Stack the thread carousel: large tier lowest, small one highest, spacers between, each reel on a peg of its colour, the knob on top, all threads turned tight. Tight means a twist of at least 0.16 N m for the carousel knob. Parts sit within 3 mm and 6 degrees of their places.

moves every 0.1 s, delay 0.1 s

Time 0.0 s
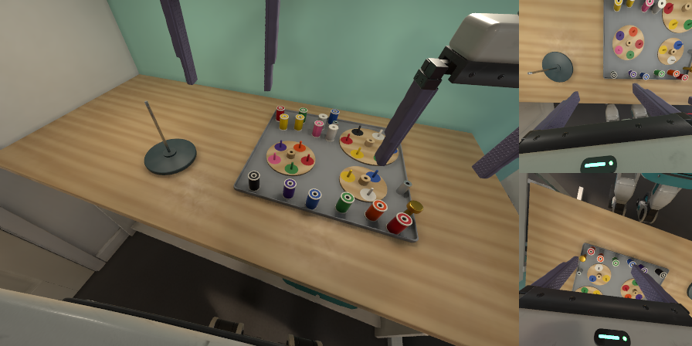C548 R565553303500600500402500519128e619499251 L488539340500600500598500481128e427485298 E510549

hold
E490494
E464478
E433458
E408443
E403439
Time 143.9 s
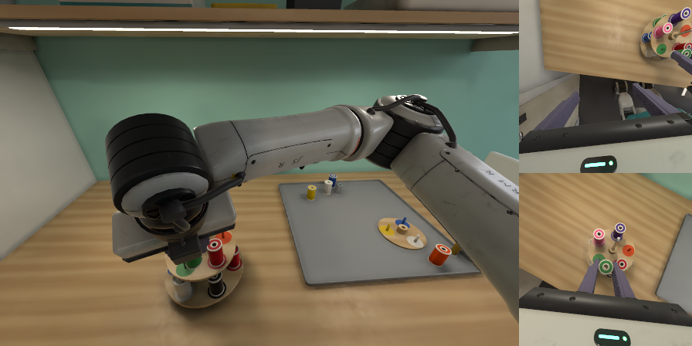C530 R469575314481588543591500541031e549521319 L412545278500600500594500533128e380500214 E480530

R486502508500499500500
R486502508
R489504506
R493506504
R497508502
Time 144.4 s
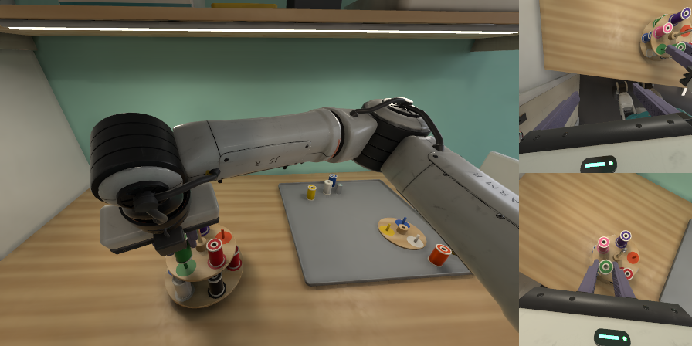C530 R463577318481589542591500541031e544522319 L412545278500600500594500533128e380500214 E480530

R500510500
R500514500
R500517500
R500515500
R500509500500500500512
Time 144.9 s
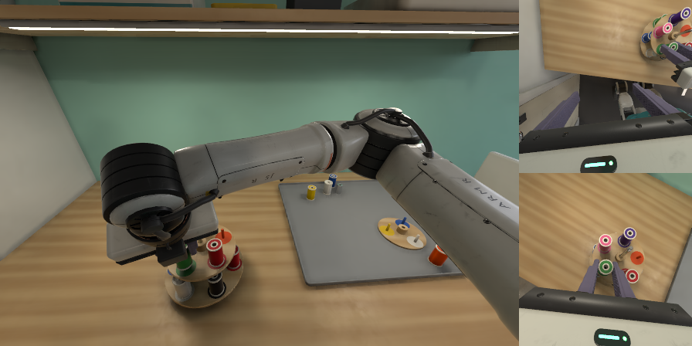C530 R462584318481588543591500541031e544526319 L412545278500600500594500533128e380500214 E480530

R500505500
hold
hold
hold
hold
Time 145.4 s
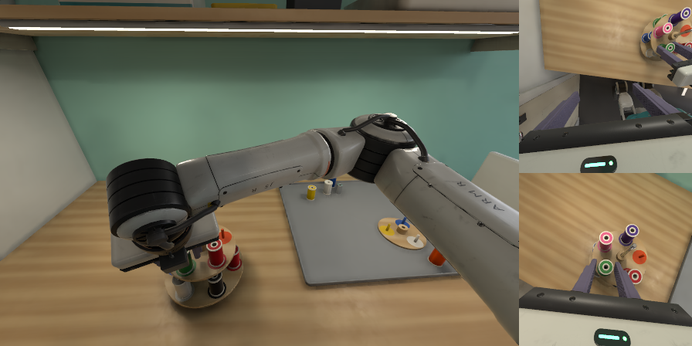C530 R462586318481588542591500541043e544527320 L412545278500600500594500533128e380500214 E480530

R500493500
R501484500
R503471501
R508463501
R526472503498500499500
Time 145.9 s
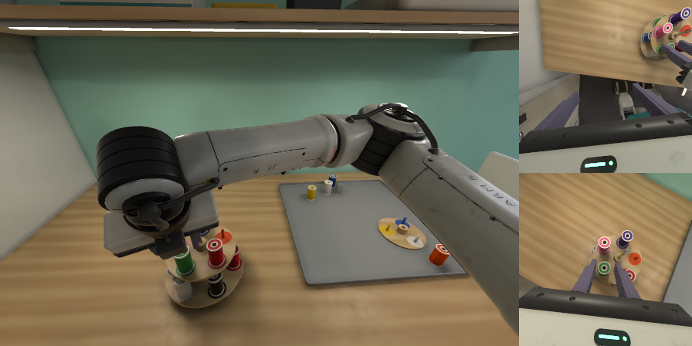C530 R464575318481588542591500541043e546521319 L412545278500600500594500533128e380500214 E480530

R543488505496499498500
R551501507496499498500
R553509506496499498500
R553512505495498497500
R553511506495498497500e554509491
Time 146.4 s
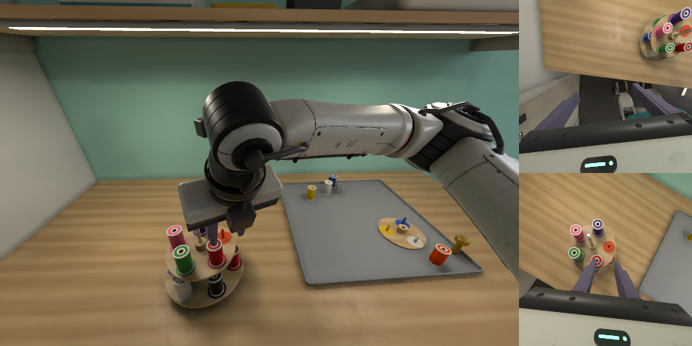C530 R491574321482592535590501544043e574525319 L412545278500600500594500533128e380500214 E480530

R553511506495499497500
R553511506496499497500
R553512506496499497500
R553511506495499497500
R553510506495499497500
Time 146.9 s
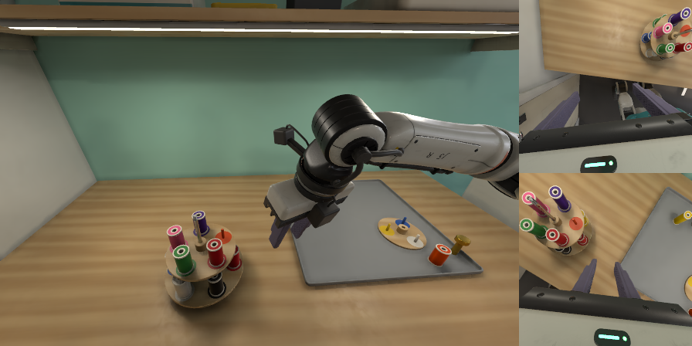C530 R521580324485595527589501546043e604532308 L412545278500600500594500533128e380500214 E480530

R553510506496499497500
R553511506496499496500
R552510506496499497500
R552510506495499497500
R553510506496499497500
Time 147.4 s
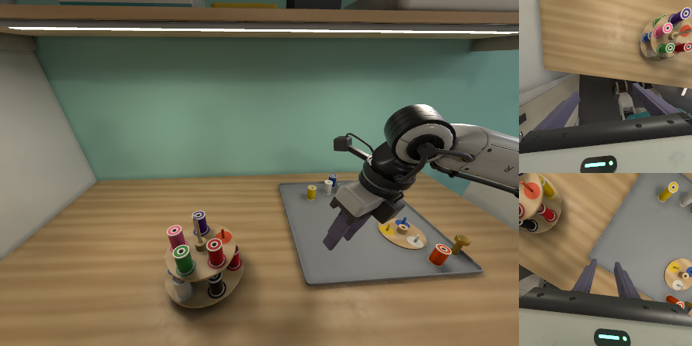C530 R550586327489598518588501548043e625538287 L412545278500600500594500533128e380500214 E480530

R553510507496499497500
R553510506496498497500
R553510506496498496500
R553510506496499496500
R552510507496499497500
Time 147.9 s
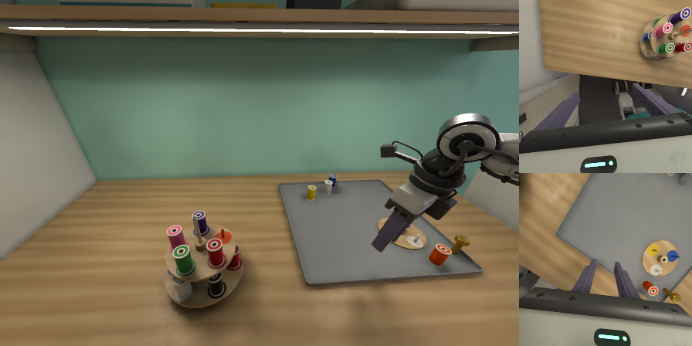C530 R580591331494599510586500551043e633540269 L412545278500600500594500533128e380500214 E480530

R553510506496499497500e506502483
R553510506496499497500e505503487
R552510506496499497500e503501491
R549509506497499497500e502500495
R545508506497499497500e501500498
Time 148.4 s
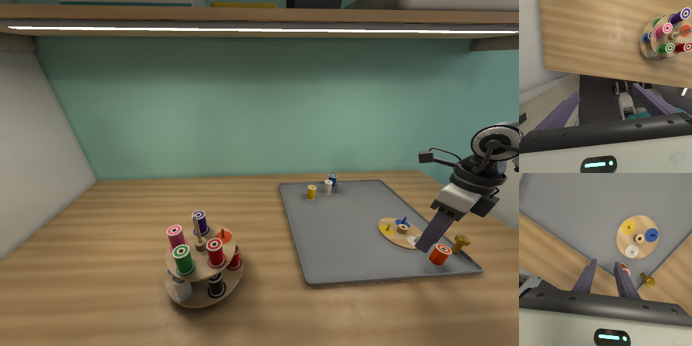C530 R609597334497600502585501553043e635540262 L412545278500600500594500533128e380500214 E480530

R533506505498499497500e500500500
R519504503e500500501
R509502501
R503500500500500499500
R500500500
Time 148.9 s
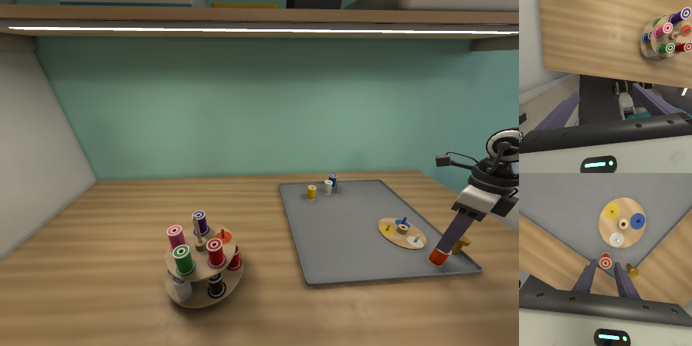C530 R619599335500600500585500553043e635540262 L412545278500600500594500533128e380500214 E480530

hold
R499501500
R499505500
R499511500
R500519500
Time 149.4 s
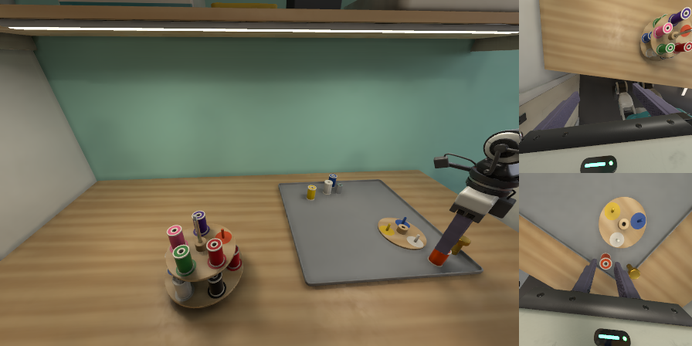C530 R619601335500600500585500553043e635540262 L412545278500600500594500533128e380500214 E480530

R500523500
R500518500
R500510500
R500504500
hold
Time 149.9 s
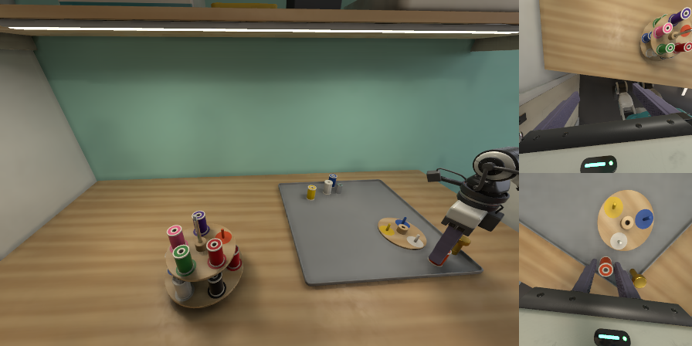C530 R619609335500600500585500553043e635540262 L412545278500600500594500533128e380500214 E480530

hold
R500500500500500500481
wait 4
R500501500500500500493
hold
hold
R500494500
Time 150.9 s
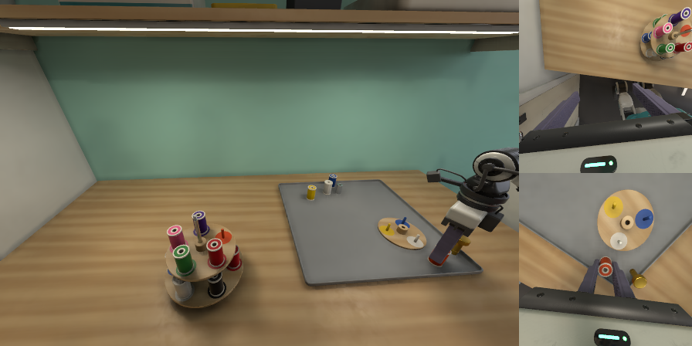C530 R619609335500600500585500553030e635540262 L412545278500600500594500533128e380500214 E480530

R497487500
R486481500500498500500
R473478500500496500500
R461481501500495500500
R453487501500494500500
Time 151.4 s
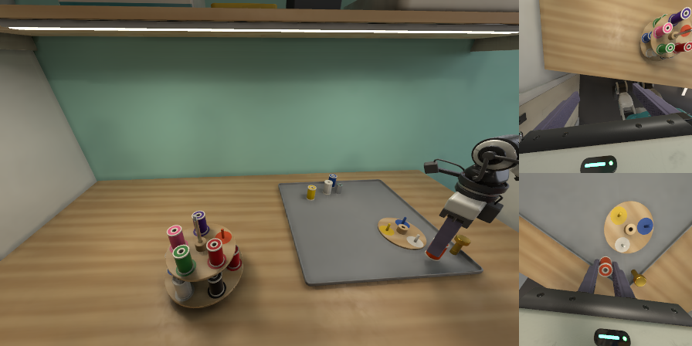C530 R610601335500600501582500557030e634540265 L412545278500600500594500533128e380500214 E480530

R450490500499493500500
R449490500499493501500
R449490501500493501500
R450490501500493500500
R450490500500493500500e482497531
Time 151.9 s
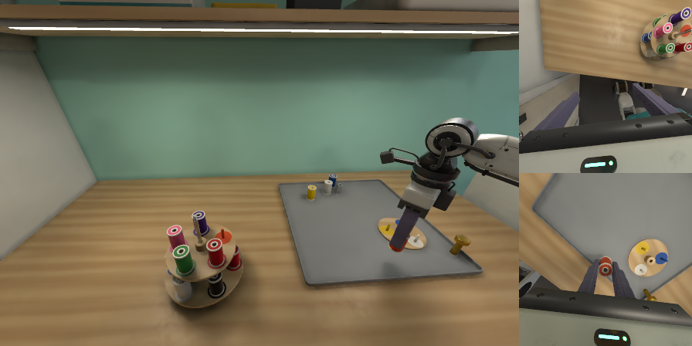C530 R582595336501600500574499567030e628540280 L412545278500600500594500533128e380500214 E480530

R450491500500493501500e480494532 Le500498500
R450491501500493501500e476493533
R450490501500493501500
R449490500500493501500
R449490501500493500500
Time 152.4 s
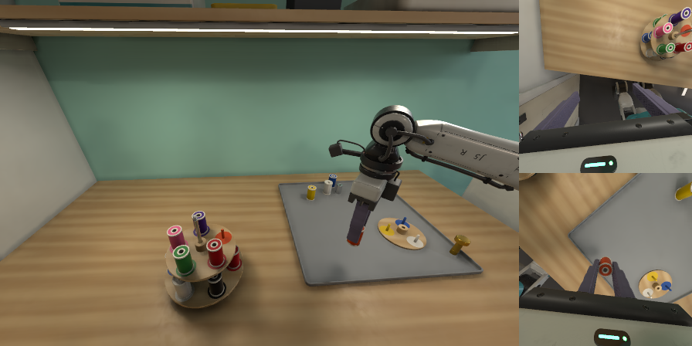C530 R554589336500600500564500577030e615537299 L412545278500600500594500533128e380500214 E480530

R450490501500493500500
R450490501500494501500
R449490500500494501500
R449490500500493501500
R450490501501493501500e457488518
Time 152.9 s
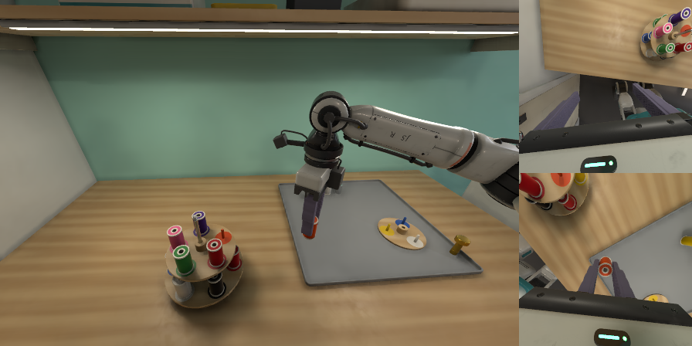C530 R526584337501600499554500584030e592534315 L412545278500600500594500533128e380500214 E480530

R450490501501493501500e456489515
R450490501500493501500e455491512
R450491501500493500500e454486508
R453491500501493500500e458481503
R458491500501494501500
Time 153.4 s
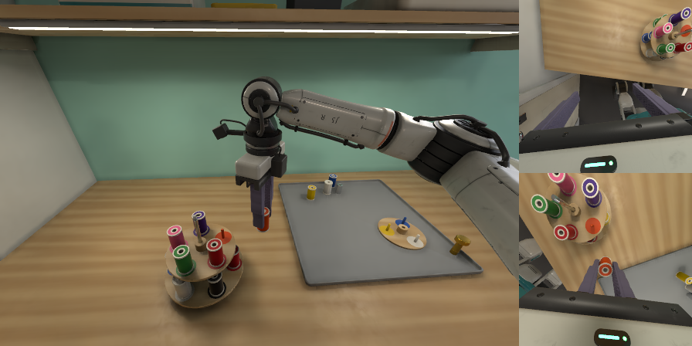C530 R498579337501600499542500591030e566526321 L412545278500600500594500533128e380500214 E480530

R470494501500496501500
R482497501500498501500
R492498500
hold
hold
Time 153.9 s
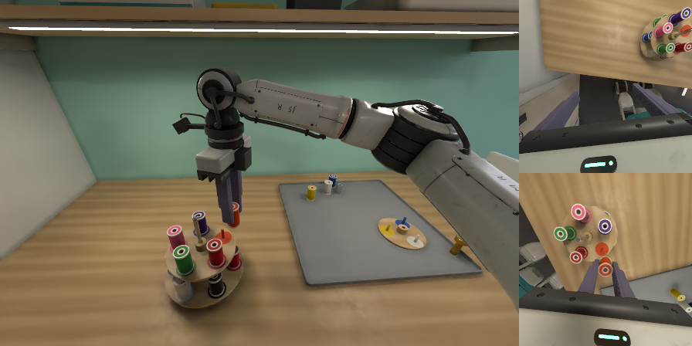C530 R486576338500600500537500593030e558524321 L412545278500600500594500533128e380500214 E480530

hold
hold
R496502499
R490502498
R487503498
R487504498
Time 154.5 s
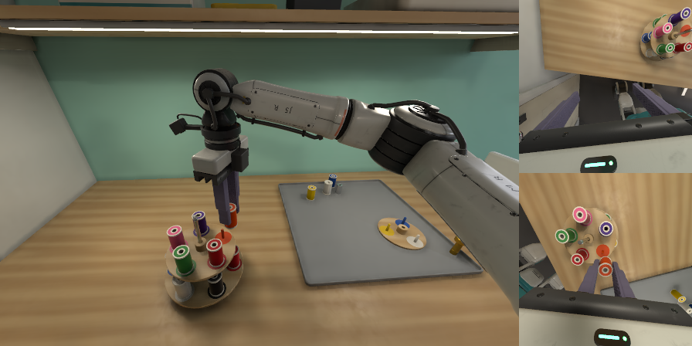C530 R483576337500600500537500593030e554524320 L412545278500600500594500533128e380500214 E480530

R491505499
R494506499
R497508499
R499510500
R500513500
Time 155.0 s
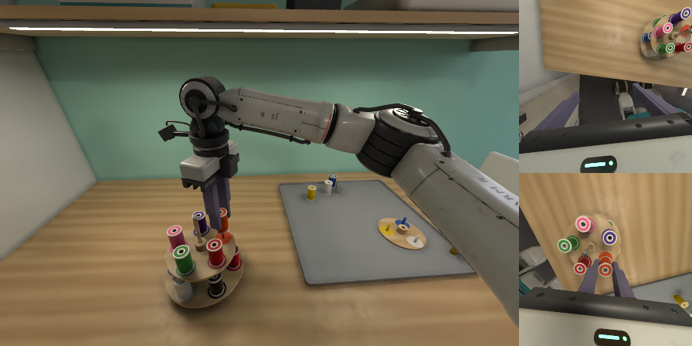C530 R479580336500600500537500593030e552526321 L412545278500600500594500533128e380500214 E480530

R501516500
R501514500
R500509500500500500512
R500504500
R500501500
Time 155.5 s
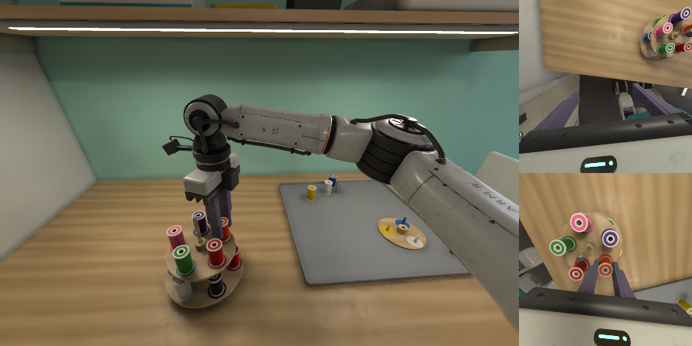C530 R480587336500600500537500593030e552529321 L412545278500600500594500533128e380500214 E480530

hold
hold
hold
R500493500
R500485500
R503473501
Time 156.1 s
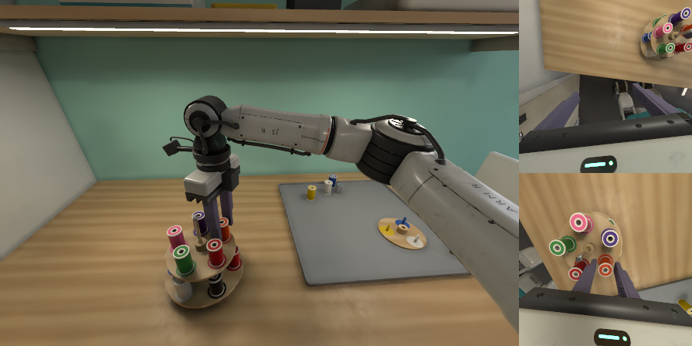C530 R480585336500600500537500593042e552527321 L412545278500600500594500533128e380500214 E480530

R510466503
R526476510
R540493518500501500500
R541504522501506502500
R536507524502511504491
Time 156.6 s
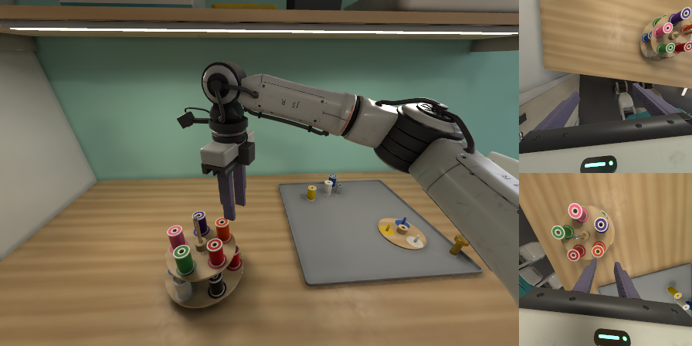C530 R493574342499600500539500592042e565525320 L412545278500600500594500533128e380500214 E480530

R535509528503515505500
R537510531503516505500
R538511532503515505500
R538511533504515505500
R539511534505515505500
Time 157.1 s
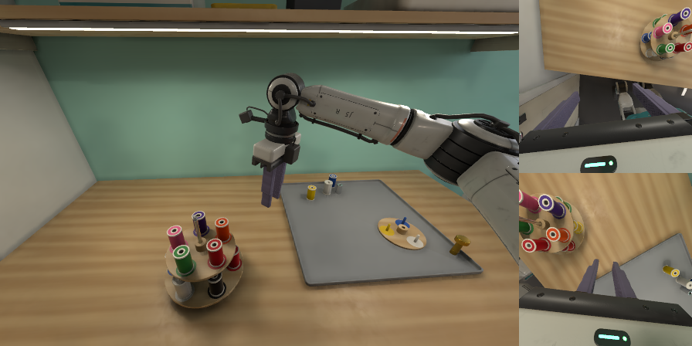C530 R513580358490599507563500578033e586530317 L412545278500600500594500533128e380500214 E480530

R540511534505515504500
R540511534505515504500
R539511534505515504500e521504490
R540511534505515503500
R540510534506515503500
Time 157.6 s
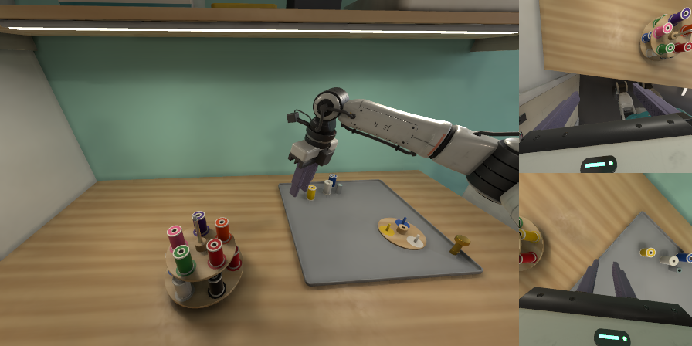C530 R536586377486597520583500556033e598534311 L412545278500600500594500533128e380500214 E480530

R540511534506515503500
R540511534506515502500
R541511534506515502500
R541510534507515502500
R541510534507515501500
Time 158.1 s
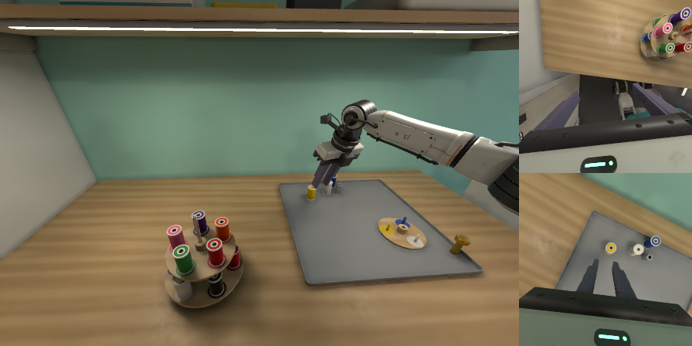C530 R559592396489594533595500530033e604538308 L412545278500600500594500533128e380500214 E480530

R540510534507515501500
R538510532506514501500
R534509528506513500500
R524506521505509500500
R515503513503505500500
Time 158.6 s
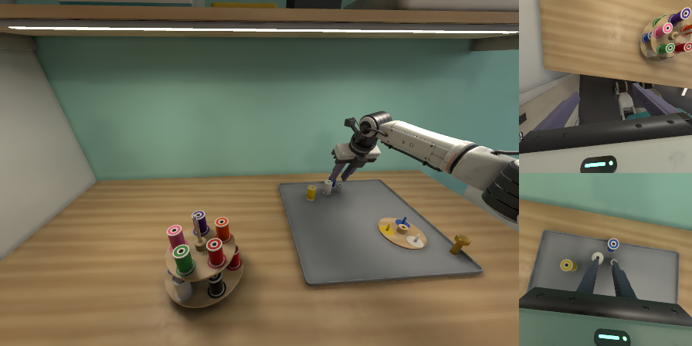C530 R580597412498589545600500504033e601541310 L412545278500600500594500533128e380500214 E480530

R506501506
R501500502501501499500
hold
hold
R500506500
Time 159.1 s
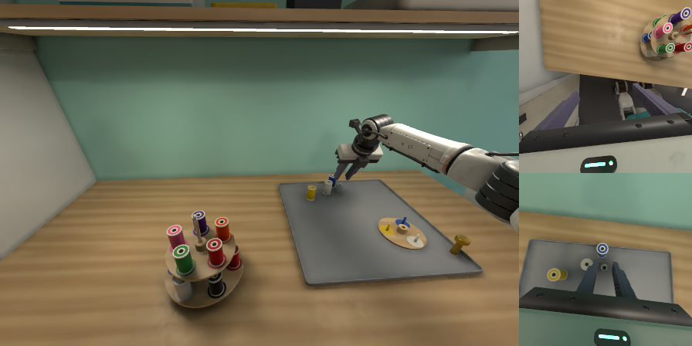C530 R583598415500588547600500501033e601541310 L412545278500600500594500533128e380500214 E480530

R500514501
R500523501
R499527501
R500521500
R500512500
